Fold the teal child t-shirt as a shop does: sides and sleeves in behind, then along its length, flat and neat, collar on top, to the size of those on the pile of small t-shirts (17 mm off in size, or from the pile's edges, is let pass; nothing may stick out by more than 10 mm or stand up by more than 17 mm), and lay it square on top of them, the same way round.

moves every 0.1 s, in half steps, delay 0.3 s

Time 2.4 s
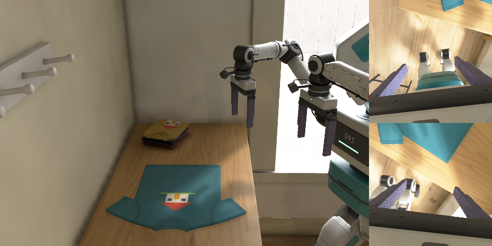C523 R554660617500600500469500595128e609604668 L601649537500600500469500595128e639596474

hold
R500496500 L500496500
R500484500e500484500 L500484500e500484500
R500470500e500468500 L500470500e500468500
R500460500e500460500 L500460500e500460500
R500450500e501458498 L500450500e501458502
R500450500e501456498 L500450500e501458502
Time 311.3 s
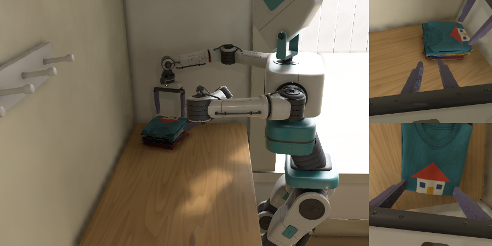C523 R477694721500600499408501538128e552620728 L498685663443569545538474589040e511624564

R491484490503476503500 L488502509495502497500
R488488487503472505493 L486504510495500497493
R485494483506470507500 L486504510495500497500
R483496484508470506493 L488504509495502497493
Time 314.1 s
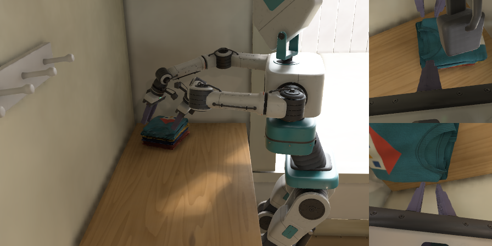C523 R447693697460590518455497411030e544621712 L482694679455586526539493592000e513623587

R495520495 L499514502
R498518499501500502494 L498514501
R498516499 L498514501
R498516499500500500497 L499512502499500498500
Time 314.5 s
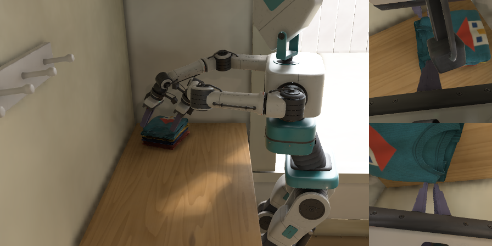C523 R444697696456588518460499408016e543623710 L480697680457587522539496592000e514624591

R500512500 L501512502
R500508500500500500497 L500508500
R500506500 L500506500
R500506500
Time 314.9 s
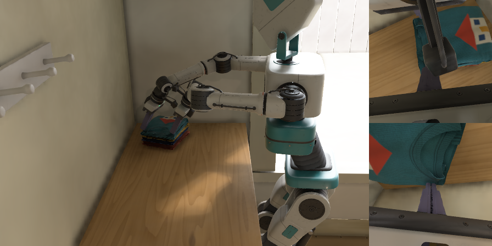C523 R444700695455588518460499408003e542625709 L480700680457588522540496592000e515626592

L500502500498500501500
hold
hold
hold
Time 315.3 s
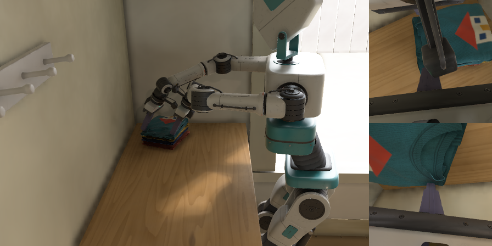C523 R444701695455587519460499408000e542626709 L480701680457588522540496592000e515627592

hold
L498502501
L496502501
hold
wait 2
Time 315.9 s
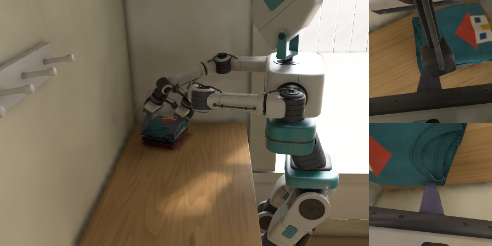C523 R444701696455587519460499408000e542626709 L480701680457588521540497592000e515627593

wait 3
L498502499
R499506496 L497502497
R498506494 L497504497
R498506494 L497502495
R498506492 L496502493
R499504490 L496502493
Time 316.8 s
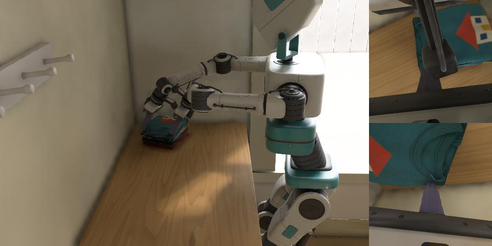C523 R444701695455587519460499408000e542626709 L480701680457588521540497592000e515627593

R499504488 L496502493
R497506488 L494502493
R497504490 L495502495
R498504492 L497502497
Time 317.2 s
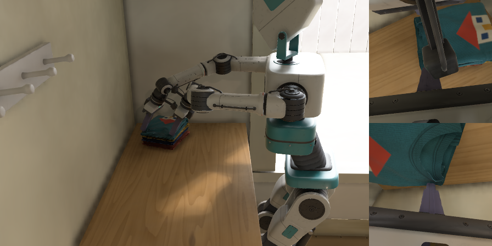C523 R443701695455587519460500408000e542626708 L479701679457588521540497592000e514627591

hold
L499500498
hold
hold
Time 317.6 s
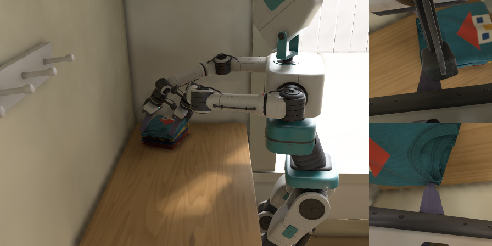C523 R443701693455587519460500408000e542626707 L479701678457588521540497592000e514627590

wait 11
R501502498 L500500500
R502498499 L500496500
R500494500 L498490501
R500490500 L498488501
R500484500 L500484500
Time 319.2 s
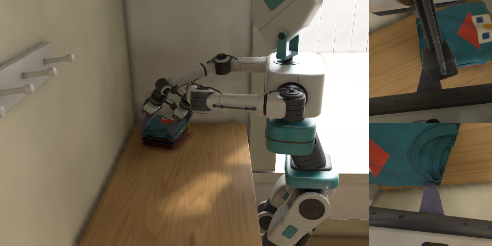C523 R443701693455587519460499408000e542626707 L479701678457588521540497592000e514627590

R500482500 L502484499
L501490502
hold
L500500500
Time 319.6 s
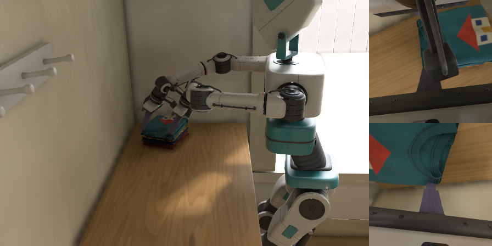C523 R443698693455588518460499408000e542625707 L478698678457588521540497592000e514625590

hold
R500498500500500500540
R500494500499500498540 L502496499
R501490502499500498540 L505492497499500498500
R503484503498500499540 L511488493498500494500
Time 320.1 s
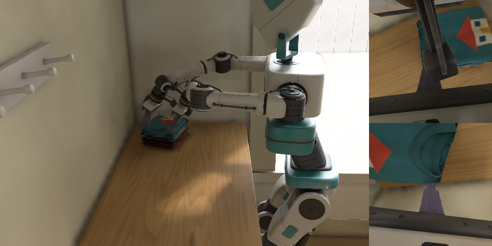C523 R443698693455588518460499408000e542624707 L479697678457588521540497592000e514624590

R505480505498500499540 L516486491498500492500
R508476506499500496540 L520488490498500492500
R510474506499500496540 L520492488497500490500
R513474509497500497529 L521498486497500488500
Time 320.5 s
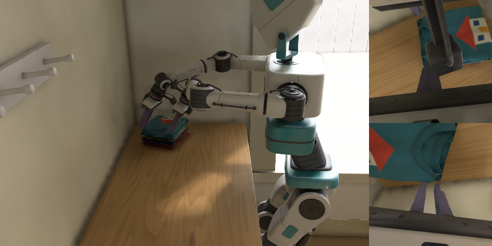C523 R444695693457588517460499408032e542623708 L480695677460589521539497592000e514623589

R515476508497500495500 L522502488497500490500
R517480508497500495500 L522502490497500490500
R517484508497500495500 L522504488497500488500
R519484507497500495500 L518506489497500488500
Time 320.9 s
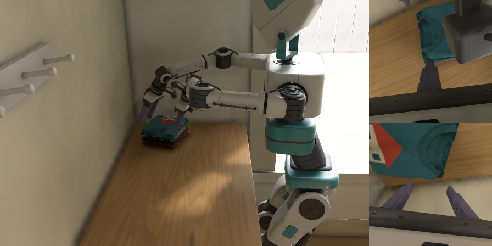C523 R446689695459590516461498408090e543620711 L485694674466592519539495592000e513622587

R519486509498500492500 L514508492497500490500
R521488509498500492500 L511510495497500490500
R523490508497500495500 L507516496498502492500
R521492509497500495500 L506520498498502492500
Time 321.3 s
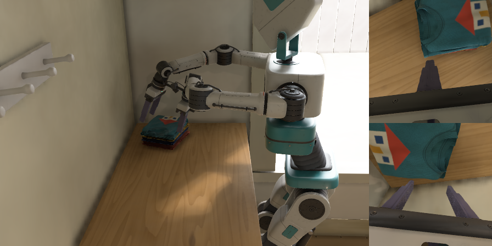C523 R450685697463592514461498408090e545617714 L489695672474595517539494592000e513622586

R517496508 L504520499498500494500
R512498505499500496500 L502514499501500496500
R509498502 L500510500
hold
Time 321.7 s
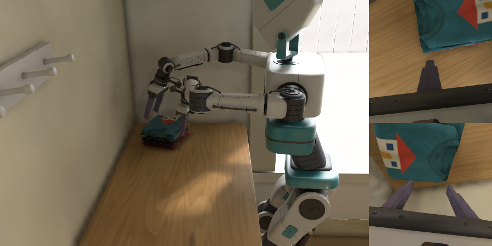C523 R455683699467594512461497408090e547615718 L491698671480597516539493592000e513625586

L500502500
R501502502
hold
hold
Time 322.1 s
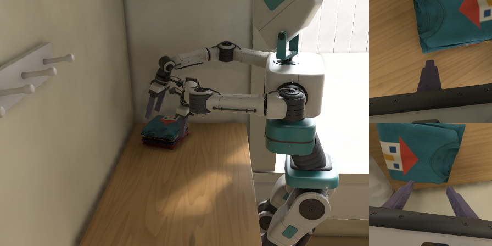C523 R456683699468594511460498408090e547615719 L491700671481597516539492592000e513626586

hold
L498504499498500501500
L495510497
L493514498498500501500
L491514498498500501500
L492514500496500501500
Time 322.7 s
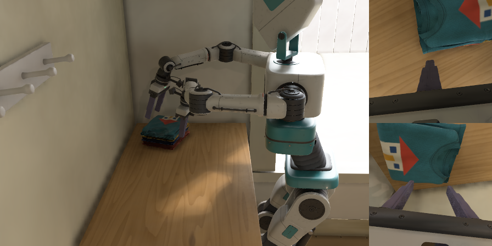C523 R456683699468594511460498408090e547615719 L491701671481597516539493592000e513626586

L490512501
L494506500499500502500
hold
hold
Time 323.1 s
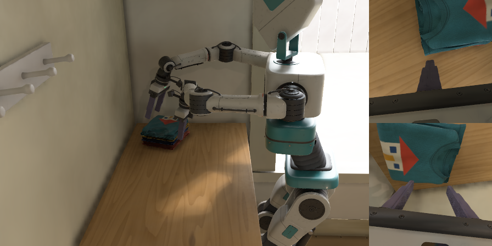C523 R456683699468594511460498408090e547615719 L489704671481597514539495592000e513628588

hold
L498500501
L496502501
L495504503
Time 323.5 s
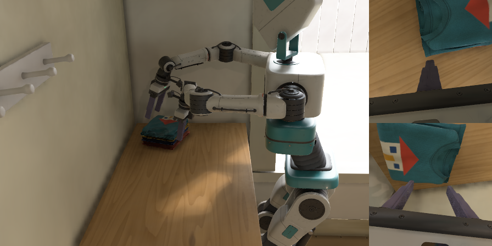C523 R456683699468594511460498408090e547615719 L488705671480597513539496592000e513628588

L493504504
L491502505
L490500503
L492500502
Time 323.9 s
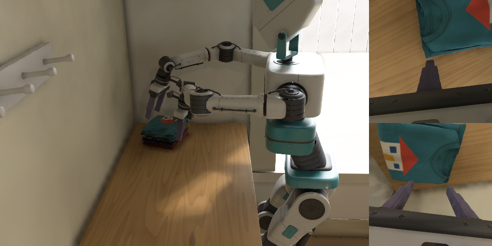C523 R456683699468594511460498408090e547615719 L487705671480597513539496592000e514628589

L493500504
L493500504
L495498503
L497498503
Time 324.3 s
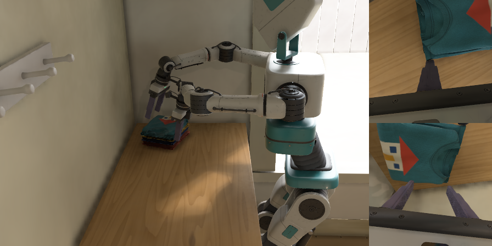C523 R456683699468594511460498408090e547615719 L485705672480597513539496592000e514629590

L498500501
hold
hold
L507500496
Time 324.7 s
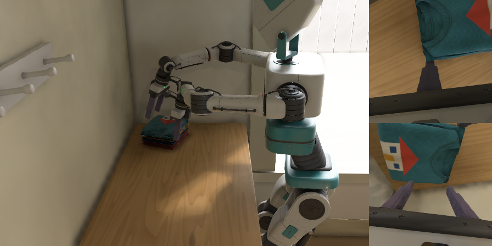C523 R456683699468594511460498408090e547615719 L484705672480597513539496592000e514629591

L516498491501500502500
L522494488503500505500
L525490487506500507500
L525482487509498510500
L522474488514498513500
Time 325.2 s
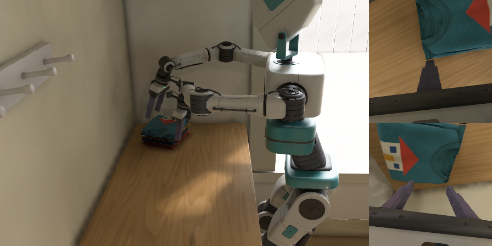C523 R456683699468594511460498408090e547615719 L487705671478597514539496592000e514628589

L518470489514498513500
L516470490514498513500
L514472490516498512500
L514476490516498512500
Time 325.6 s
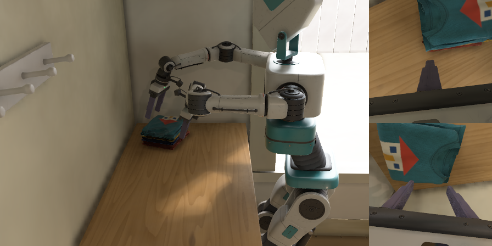C523 R456683699468594511460498408090e547615719 L492700668470593522539491592000e512625581

L512476492514496513500
L512476492514496513500
L510478491514496515500
L508480492514496515500
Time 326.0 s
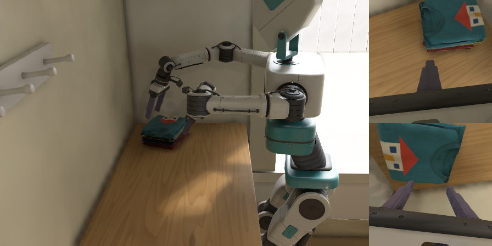C523 R456683699468594511460498408090e547615719 L495694666460586532538484591000e511623572

L507480494514498513500
L505482495511498511500
L503486495509498510500
L503490497508498508500
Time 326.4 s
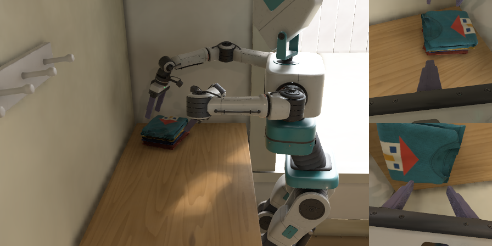C523 R456683699468594511460498408090e547615719 L497689664450577540538478590000e511623567

L502492499506498507500
L500494500503498505500
hold
hold
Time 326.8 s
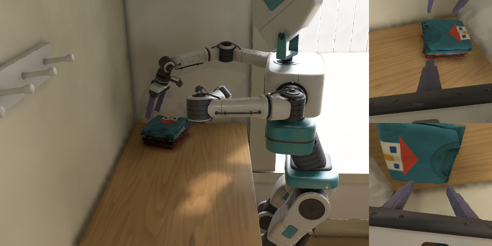C523 R456683699468594511460498408090e547615719 L498686663444570544538474589000e511624564

R501492498 L498498492499500498540
R503484497 L496496485499500498540
R505476497498500499500 L491492475497502497540
R507470494e501478498 L489488466495502495540
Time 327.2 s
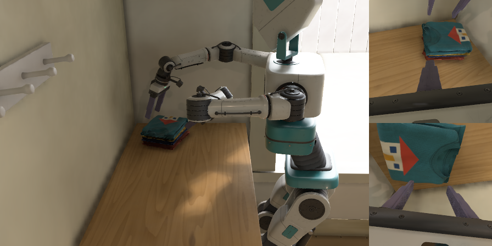C523 R456683699468594511460498408090e547615719 L498685663443569545538474589000e511624564

R508460492 L485484459493502496540
R511456489 L483484453492502494540
R513456488499500498500 L482484449492502494525
R513458488 L483484451492502494500
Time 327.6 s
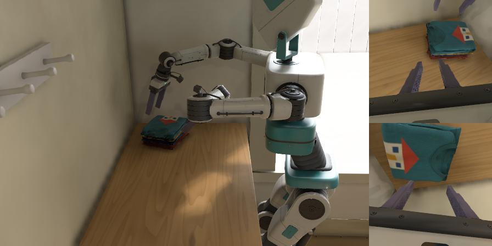C523 R457677698468594510460497408090e548612719 L496683657445572543538475589054e511622558

R517460485499500496500 L483484451492500494500
R519462485499500496500 L482484449492500494500
R520462480499500496500 L482484449492502494500
R521464480499500496500 L483484451492502494500
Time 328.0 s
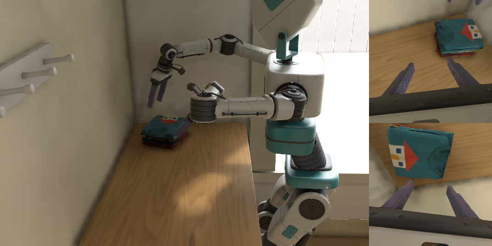C523 R460667695469595510461497408090e549607720 L492679646449577540538479590090e514617547

R523466479499500496500 L483484453492502494500
R521470480499500496500 L484486455493500496500e518482468
R518474483 L486488462493500496500
R517482485499500498500 L490490470
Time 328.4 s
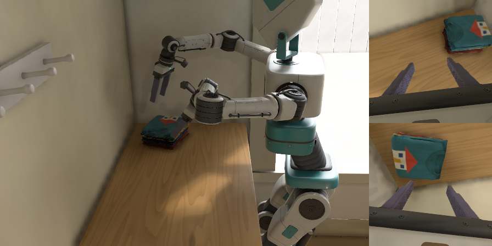C523 R465659691472596509460497408090e550602719 L488676635454581536539482590090e518614537

R513488488 L492494479497500497500
R508492492498500499500 L494496487
R503496497
L499498498498500501500
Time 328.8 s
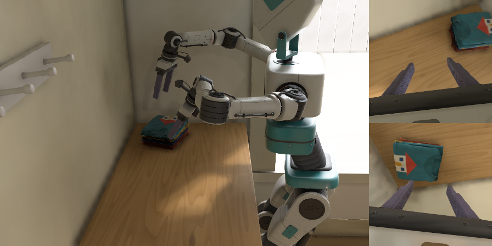C523 R469654687473596509460498408090e551599718 L485673627456584533539485591090e521611531

hold
hold
hold
hold
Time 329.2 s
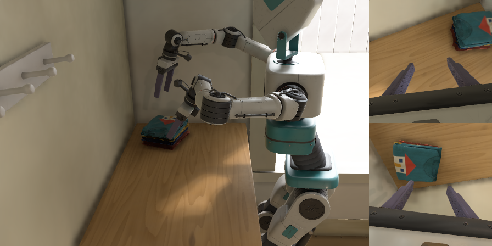C523 R470653686474596508460497408090e552598719 L485673626457584532539486591090e522611530

hold
hold
hold
hold
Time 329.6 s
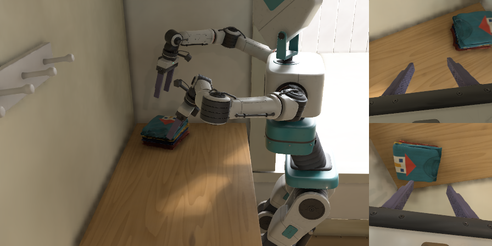C523 R470653686474596508460497408090e552598719 L485673626457584532539486591090e522611530

hold
hold
hold
hold
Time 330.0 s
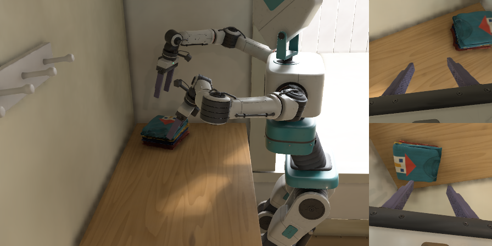C523 R470653686474596508460497408090e552598719 L485673626457584532539486591090e522611530

done
